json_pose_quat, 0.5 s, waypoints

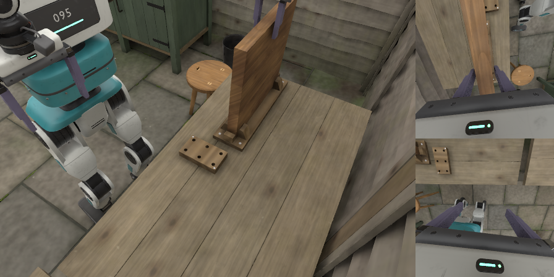R 310 -160 1123, 0 0 -100, 0 -100 0, 128. L 483 472 1095, 0 0 -100, -99 -14 0, 56. Base. Camera 875 -297 1596, -39 48 -78, 77 64 0
{"right": {"position": [0.310, -0.160, 1.123], "rotation": [0.000, 1.000, 0.000, 0.000], "gripper": 0.128}, "left": {"position": [0.483, 0.472, 1.095], "rotation": [0.000, -0.753, 0.657, 0.003], "gripper": 0.056}, "base": [0.000, 0.000, 0.000]}

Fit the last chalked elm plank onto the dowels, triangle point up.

{"left": {"position": [0.468, 0.390, 1.165], "rotation": [0.032, -0.753, 0.657, -0.026]}}
